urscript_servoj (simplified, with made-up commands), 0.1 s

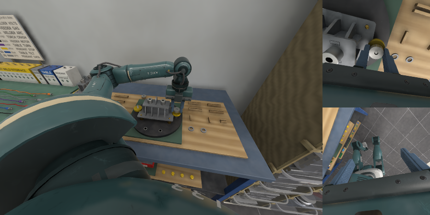R joints 124 46 -74 112 -49 115 -101, 303 -180 344, 0 0 -100, 0 -100 0, 110. L joints 79 68 -73 113 -91 98 -97, 409 319 89, -1 0 -100, 64 -77 0, 31. Torso joints 353. Base. Head 49 40. Camera 85 64 440, 50 58 -64, 76 -65 0
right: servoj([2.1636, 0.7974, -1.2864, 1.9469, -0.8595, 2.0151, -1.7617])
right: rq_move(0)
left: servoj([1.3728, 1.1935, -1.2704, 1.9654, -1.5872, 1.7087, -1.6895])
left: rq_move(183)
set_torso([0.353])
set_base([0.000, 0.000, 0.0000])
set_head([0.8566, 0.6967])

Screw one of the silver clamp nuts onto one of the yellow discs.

right: servoj([2.1616, 0.7988, -1.2870, 1.9509, -0.8608, 2.0127, -1.7609])
left: servoj([1.3792, 1.1947, -1.2819, 1.9616, -1.5816, 1.7070, -2.2249])
left: rq_move(206)
set_torso([0.354])
